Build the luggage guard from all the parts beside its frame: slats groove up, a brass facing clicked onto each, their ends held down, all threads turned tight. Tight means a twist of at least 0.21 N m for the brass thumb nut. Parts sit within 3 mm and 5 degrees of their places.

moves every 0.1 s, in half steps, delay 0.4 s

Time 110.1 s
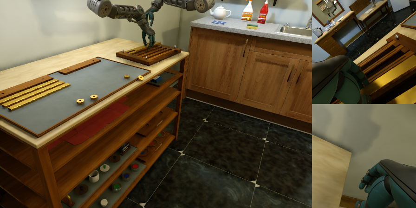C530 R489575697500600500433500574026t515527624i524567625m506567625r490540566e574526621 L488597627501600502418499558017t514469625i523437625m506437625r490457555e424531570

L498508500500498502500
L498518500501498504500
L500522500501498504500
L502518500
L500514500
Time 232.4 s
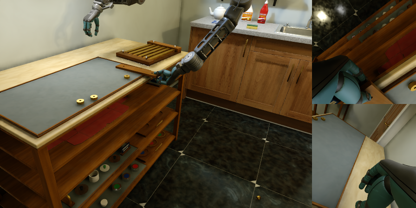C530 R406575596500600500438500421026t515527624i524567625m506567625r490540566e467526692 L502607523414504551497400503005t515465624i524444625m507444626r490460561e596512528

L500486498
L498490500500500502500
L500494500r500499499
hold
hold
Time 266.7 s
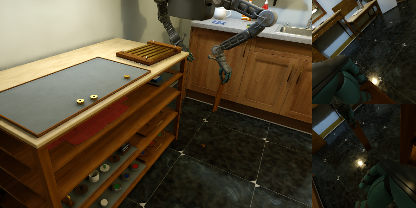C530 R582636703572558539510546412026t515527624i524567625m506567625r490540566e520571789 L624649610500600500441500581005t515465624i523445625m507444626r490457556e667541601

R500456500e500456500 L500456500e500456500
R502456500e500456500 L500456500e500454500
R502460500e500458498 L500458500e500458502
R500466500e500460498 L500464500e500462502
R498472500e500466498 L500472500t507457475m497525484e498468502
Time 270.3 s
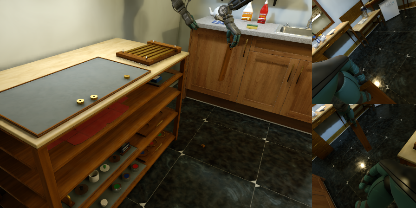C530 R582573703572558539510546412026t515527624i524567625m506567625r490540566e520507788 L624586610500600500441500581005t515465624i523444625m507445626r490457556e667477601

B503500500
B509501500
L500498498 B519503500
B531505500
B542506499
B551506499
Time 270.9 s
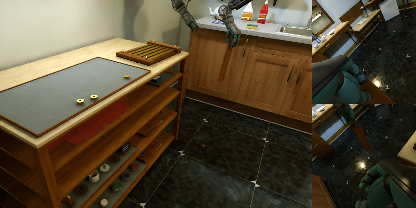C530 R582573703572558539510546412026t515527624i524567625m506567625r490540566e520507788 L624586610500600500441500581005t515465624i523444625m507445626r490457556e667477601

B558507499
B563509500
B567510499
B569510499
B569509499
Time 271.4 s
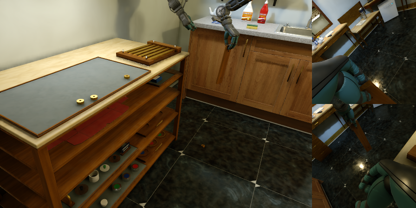C530 R574573689572558538510546412026t515527624i524567625m506567625r490540566e512507774 L615586595500600500441500581005t515465624i523444625m507445626r490457556e658477586

B567509500
B564509499
B558508499
B551507499
B543506500
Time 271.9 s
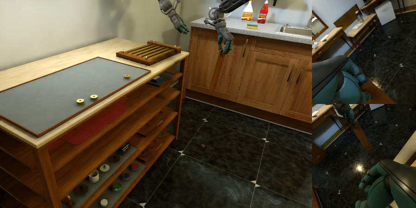C530 R556573658572558538510546412026t515527624i524567625m506567625r490540566e494507744 L597586564500600500441500581005t515465624i523444625m507445626r490457556e640477556

B533505500
B522504500
B511502500
hold
hold
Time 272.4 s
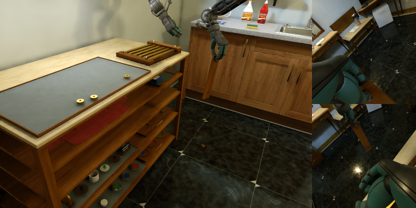C530 R541573633572558538510546412026t515527624i524567625m506567625r490540566e480507719 L582586539500600500441500581005t515465624i523444625m507445626r490457556e625477530

hold
hold
hold
hold
L495496491502498502500
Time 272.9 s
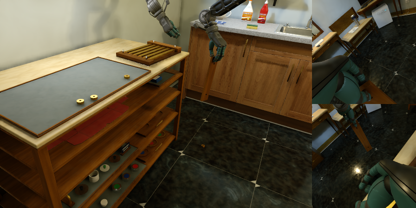C530 R538573628572558538510546412026t515527624i524567625m506567625r490540566e477507713 L579586534500600500441500581005t515465624i523444625m507445626r490457556e622477525

L486492478503494504500
L473488456505486507500
L464482439509480509500
L454478424512476512500
L451476417512476514500
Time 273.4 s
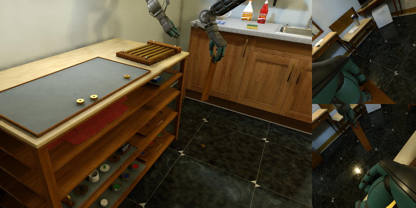C530 R538573628572558538510546412026t515527624i524567625m506567625r490540566e477507713 L579586534500600500441499581005t515465624i523444625m507445626r490457556e622477525

L451476417514476514500
L455478422515478516500
L464480435515480518500
L476484447518484522500
L485486456518490524500
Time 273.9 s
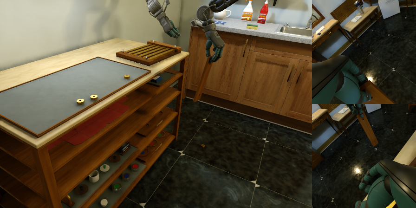C530 R538573628572558538510546412026t515527624i524567625m506567625r490540566e477507713 L569581518490599508429488569005t515465624i523444625m507445626r490457556e621470521

L490488461518492526500
L495490468518494526500
L498490472518494527500
L501492478518496527500
L503494479516496528500
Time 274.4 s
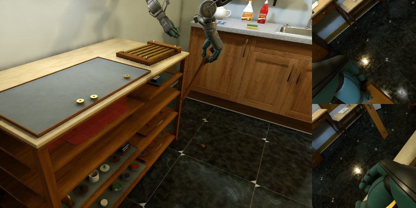C530 R538573628572558538510546412026t515527624i524567625m506567625r490540566e477507713 L560576502472594519423466554005t515465624i523444625m507445626r490457556e621464520

L503494483516498528500t505458475i495523488m498525483
L504496485519498529500
L502496488519498529500
L498498488516498528500t505457475m498524485
L495500491516498528500
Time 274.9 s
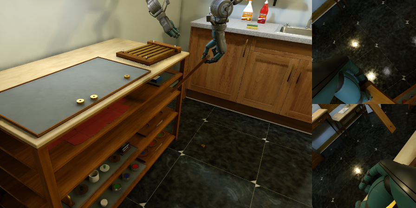C530 R538573628572558538510546412026t515527624i524567625m506567625r490540566e477507713 L558574496450580532432440543005t515465624i523444625m507445626r490457556e623456521

L489504496518498527500
L484506499519498529500
L474510504517498530500i494521489
L463514512514498528500
L453520522514500526500
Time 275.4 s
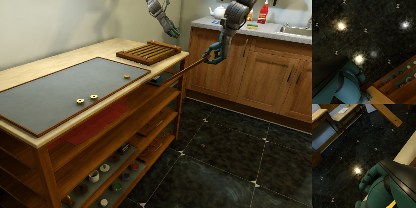C530 R538573628572558538510546412026t515527624i524567625m506567625r490540566e477507713 L557572493431560541449420531005t515466624i524445625m507445625r490457556e623455521

L440528532513500520500
L429534539511500517500
L422536545508500515500
L424536546506500513500
L424536546506500511500
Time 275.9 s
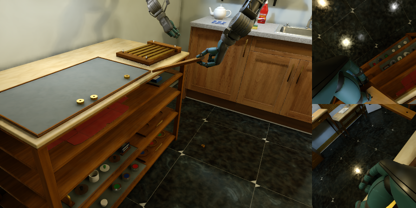C530 R538573628572558538510546412026t515527624i524567625m506567625r490540566e477507713 L549574495419535547471406518005t515466624i525446625m507445625r490457556e621464520

L424536546506500511500e471558498
L422536545506500513500e467558499
L424536544506500513500t506456474m497523485
L424536544506500513500
L426536546506500511500
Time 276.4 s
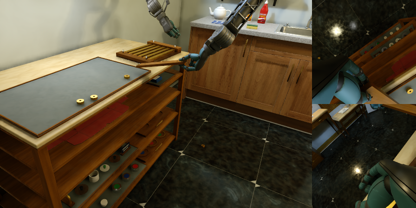C530 R538573628572558538510546412026t515527624i524567625m506567625r490540566e477507713 L530583506416521550483402511005t515466624i525446625m507445625r490457556e616480519

L431536541506500511500
L442538533504500510500
L465534522503498506500
L485528510
L500516502
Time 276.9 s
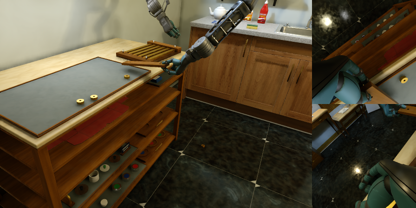C530 R538573628572558538510546412026t515527624i524567625m506567625r490540566e477507713 L510592518414508551494400506005t515466624i525446625m507445625r490457556e606496520

hold
hold
L496506501
L492516503
L489522506
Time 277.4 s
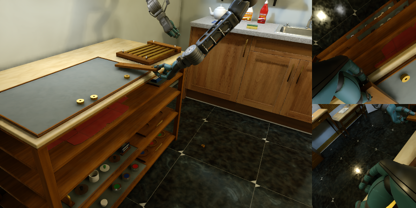C530 R538573628572558538510546412026t515527624i524567625m506567625r490540566e477507713 L502600523414504550498400504005t515466624i525446625m507445625r490457556e600506524

L491522505
L494520503
L498518500
L500518500
L500516500
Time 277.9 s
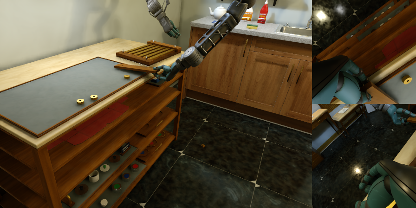C530 R538573628572558538510546412026t515527624i524567625m506567625r490540566e477507713 L501602523414504550498400504005t515466624i525446625m507445625r490457556e598508524

L500514500
L500510502
L500506502
Lt507456474i494522488m497522486
hold
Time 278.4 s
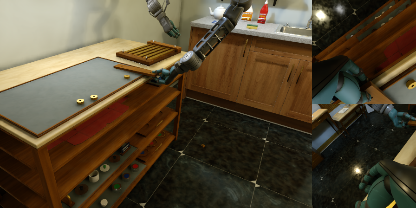C530 R538573628572558538510546412026t515527624i524567625m506567625r490540566e477507713 L500607523414503550498400504005t515466624i525445625m507445625r490457556e595512526

hold
L500498502t503475490i498512495m498512494
L500494500t500501500i501500500m500501500
Lt500502500i501498500m501498500
L500498500t500503500i501496500m501496500
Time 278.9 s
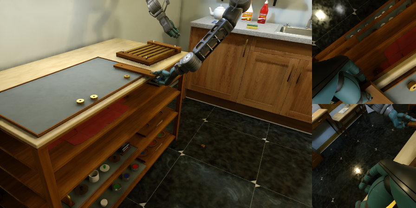C530 R538573628572558538510546412026t515527624i524567625m506567625r490540566e477507713 L500608523414503550498400503005t515465624i523445625m507445625r490457556e594513527

Lt500508499i501490500m500489499r500501502
L504500499t500517500i501479500m500478499r500501505
L513500492t500512500i499484500m500484499r500501505
L526498484i499492500m499492500r500501506
L537498476m499500500r500501505e511488494
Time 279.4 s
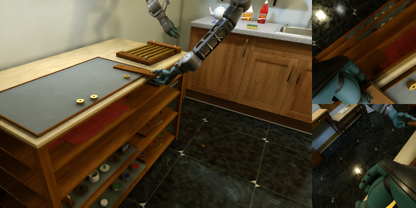C530 R538573628572558538510546412026t515527624i524567625m506567625r490540566e477507713 L500608524414503550498400504011t515469624i524442625m507442626r490457556e595512527

L545498475r500501504
L551500476498502498500t500499500
L556506485493504493500
L559516501483508484500
L560528523476512475500
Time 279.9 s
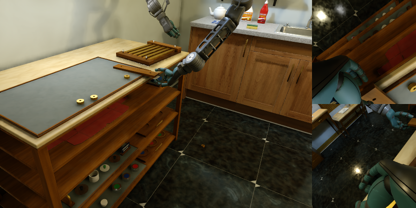C530 R538573628572558538510546412026t515527624i524567625m506567625r490540566e477507713 L505607521414504550498400503043t515483624i524424625m506424625r490459564e597511526

L560532533471512472500
L556532536469512472500
L549526529474510476500
L540522524479508479500
L536520523481508481500e478472461
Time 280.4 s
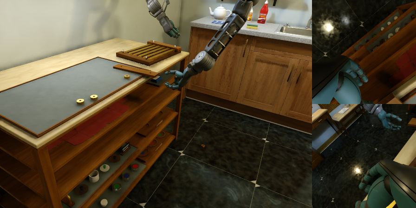C530 R538573628572558538510546412026t515527624i524567625m506567625r490540566e477507713 L519611520418518554488402514042t515482624i524424625m506424625r490460566e603505525

L532516521483508484500
L525514516488506486500
L525516518490506487500
L523516519488506488500
L527516518486506486500
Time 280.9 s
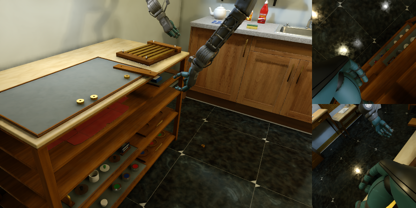C530 R538573628572558538510546412026t515527624i524567625m506567625r490540566e477507713 L532619527429546553470412537042t515482624i524424625m506424625r490460566e603497518

L538522524479508481500
L550528533474510474500
L555534538469512472500
L553534538469512472500
L555534538469512470500
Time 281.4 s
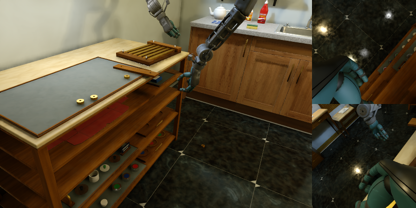C530 R538573628572558538510546412026t515527624i524567625m506567625r490540566e477507713 L538624532438560551463421549042t515482624i524424625m506424625r490460566e605498520

L555534538469512470500
L555536540469514470500
L553538540469514470500e493544558
L553538542469512470500
L553536542471512472500
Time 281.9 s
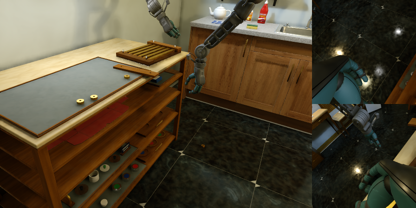C530 R538573628572558538510546412026t515527624i524567625m506567625r490540566e477507713 L553633540460584537452446570042t515482624i524424625m506424625r490460566e610505532

L546530535474512476500
L536524525479508481500
L521514515488504488500
hold
hold
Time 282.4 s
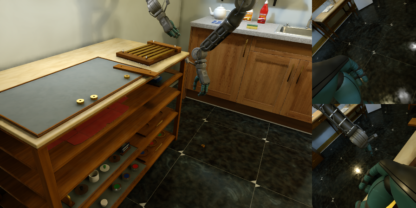C530 R538573628572558538510546412026t515527624i524567625m506567625r490540566e477507713 L568643550487598516451480585042t515482624i524424625m506424625r490460566e608516546

hold
B499500500
B494499500
B485497500
B474496500
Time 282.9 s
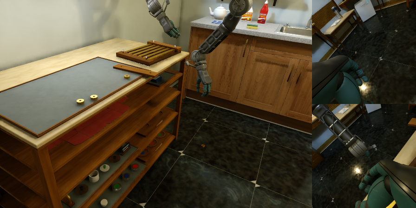C530 R538573628572558538510546412026t515527624i524567625m506567625r490540566e477507713 L574646553497600506453493588042t515482624i524424625m506424625r490460566e605520551

B463495500
B453494500
B445492500
B439491500
B434491500
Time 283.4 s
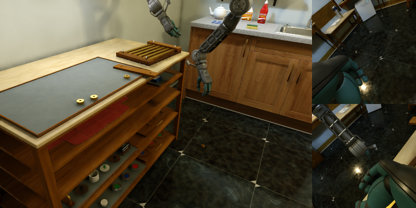C530 R540573632572558538510546412026t515527624i524567625m506567625r490540566e479507718 L576646557497600506453493588042t515482624i524424625m506424625r490460566e607520556

B431490500
B430490500
B431490501
B434491501
B438491500
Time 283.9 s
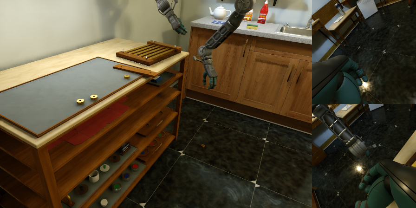C530 R555573658572558538510546412026t515527624i524567625m506567625r490540566e494507743 L591646583497600506453493588042t515482624i524424625m506424625r490460566e622520581

B445492500
B452493500
B461495500
B471496500
B483497500
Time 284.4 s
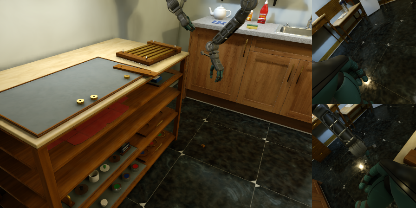C530 R574573688572558538510546412026t515527624i524567625m506567625r490540566e512507774 L609646614497600506453493588042t515482624i524424625m506424625r490460566e640520612

hold
hold
hold
hold
hold
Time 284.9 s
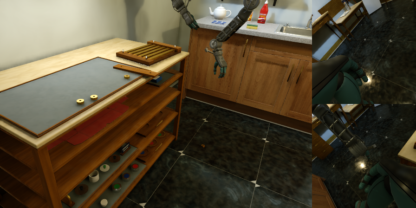C530 R583573705572558538510546412026t515527624i524567625m506567625r490540566e521507790 L619646630497600506453493588042t515482624i524424625m506424625r490460566e650520628

hold
hold
R500502500 L500502500
R500506500e500506500 L500506500e500506500
R500514500e500514500 L500514500e500514500
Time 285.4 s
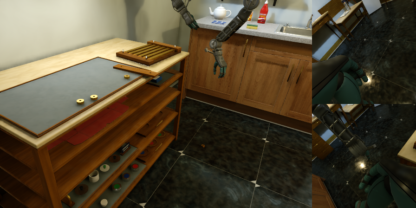C530 R583573704572558538510546412026t515527624i524567625m506567625r490540566e521507790 L618646629497600506453493588042t515482624i524424625m506424625r490460566e649520628

R500520500e500522500 L500520500e502522500
R500526500e500528500 L500526500e502528500
R500532500e500534500 L500532500e500534500
R500540500e500540500 L500540500e498540500
R500546500e500544500 L500546500e496544501
R500552500e500546498 L500552500e494548503
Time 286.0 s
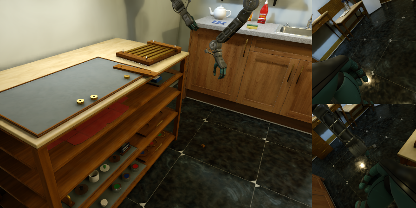C530 R583576704572558538510546412026t515527624i524567625m506567625r490540566e521509790 L618649630497600506453493588042t515482624i524424625m506424625r490460566e649523628

R500552500e500546498 L500552500e495548505
R500548500e500544498 L500548500e496546503
R500542500e500542500 L500542500e500542500
R500540500e500542500 L500540500e502542500
R500542500e500544500 L500542500e502542500
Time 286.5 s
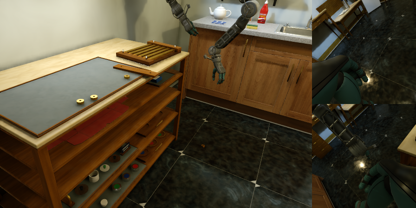C530 R583587704572558538510546412026t515527624i524567625m506567625r490540566e521520789 L618660630497600506453493588042t515482624i524424625m506424625r490460566e649533628

R500544500e500544500 L500544500e500544500
R500544500e500544500 L500544500e500544500
R500546500e500544500 L500544500e500544500
R500544500e500544500 L500542500e502544500
R500544500e500544500 L500544500e500544500
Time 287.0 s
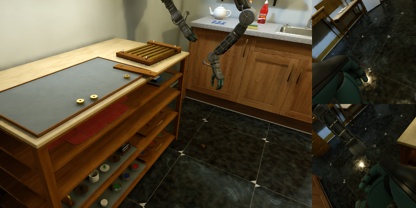C530 R583599704572558538510546412026t515527624i524567625m506567625r490540566e521531789 L618672630497600506453493588042t515482624i524424625m506424625r490460566e648545629

R500542500e500544500 L500544500e500544500
R500544500e500544500 L500546500e498544500
R500544500e500544500 L500544500e500544500
R500542500e500544500 L500542500e502542500
R500542500e500542502 L500540500e502542498
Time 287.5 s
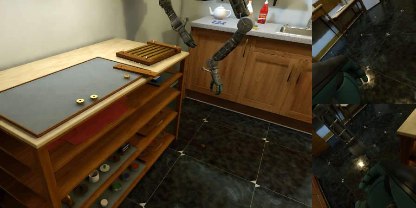C530 R583610704572558538510546412026t515527624i524567625m506567625r490540566e521543789 L618683630497600506453493588042t515482624i524424625m506424625r490460566e649556629

R500542500e500542500 L500540500e502542498
R500546500e500544500 L500544500e498544500
R500544500e500544500 L500546500e498544502
R500542500e500542500 L500544500e500544500
R500540500e500542502 L500540500e502542500
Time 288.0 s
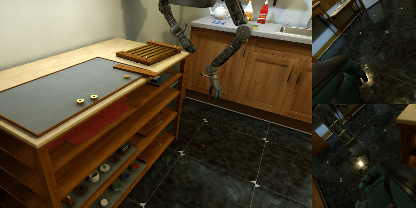C530 R583621704572558538510546412026t515527624i524567625m506567625r490540566e521554789 L618694630497600506453493588042t515482624i524424625m506424625r490460566e649567629

R500544500e500544500 L500544500e500544500
R500544500e500544500 L500544500e500544500
R500544500e500544500 L500544500e500544500
R500542500e500542500 L500542500e502542500
R500544500e500544500 L500544500e500544500
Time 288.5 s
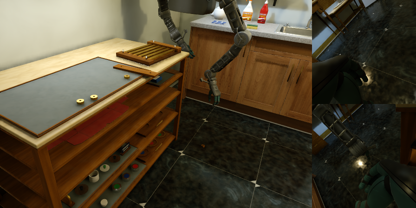C530 R583633704572558538510546412026t515527624i524567625m506567625r490540566e521565789 L618706630497600506453493588042t515482624i524424625m506424625r490460566e648579629

R500544500e500544500 L500544500e500544500
R498544500e500544500 L500544500e500544500
R500542500e500542500 L500542500e502542500
R500544500e500544500 L500544500e500544500
R500546500e500544500 L500544500e500544500
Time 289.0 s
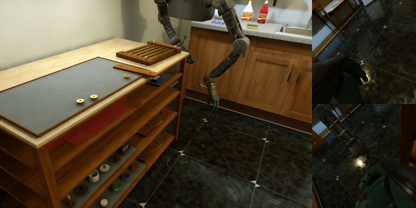C530 R583644704572558538510546412026t515527624i524567625m506567625r490540566e521576789 L618717630497600506453493588042t515482624i524424625m506424625r490460566e648590629

R500544500e500544500 L500544500e500544500
R500542500e500542500 L500542500e500542498
R500542500e500542500 L500542500e500542498
R500542500e500542500 L500542498e500542500
R500540500e500542500 L500542500e502542500
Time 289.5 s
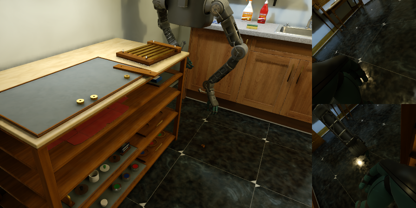C530 R583656704572558538510546412026t515527624i524567625m506567625r490540566e521588789 L618728630497600506453493588042t515482624i524424625m506424625r490460566e648602629

R500538500e500542502 L500538500e504540497
R500534500e500540502 L500534500e505538495
R500528500e500536502 L500528500e507532495
R500522500e500526502 L500522500e504524497
R500514500e500514500 L500514500e500516500
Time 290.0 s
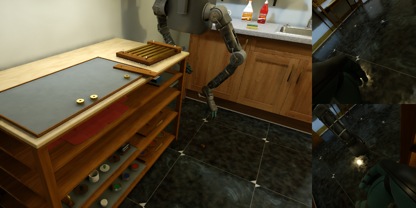C530 R583666704572558538510546412026t515527624i524567625m506567625r490540566e521599789 L618739629497600506453493588042t515482624i524424625m506424625r490460566e648612629

R500508500e500506500 L500508500e498506500
hold
hold
hold
R500502500 L500502500
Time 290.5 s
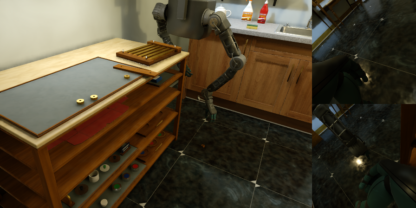C530 R583673704572558538510546412026t515527624i524567625m506567625r490540566e521607790 L618746629497600506453493588042t515482624i524424625m506424625r490460566e650620628

R500510500e500508500 L500510500e500510502
R500522500e500520500 L500522500e500522500
R500534500e500534500 L500534502e502534500
R500544500e500542500 L500544500e498544500
R500554500e498548498 L500554500e495550505
R500554500e498548498 L500554500e495550505
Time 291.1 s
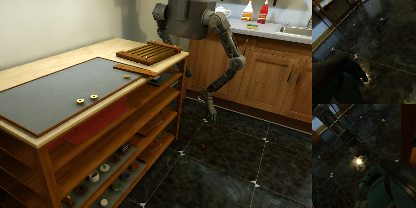C530 R583675704572558538510546412026t515527624i524567625m506567625r490540566e521607790 L618748629497600506453493588042t515482624i524424625m506424625r490460566e649621628

R500548500e500546500 L500548500e498546502
R500542500e500544500 L500542500e502544500
R500542500e500544500 L500542500e502544500
R500548502e500544500 L500546500e498546500
R500544502e500544500 L500544500e500544498
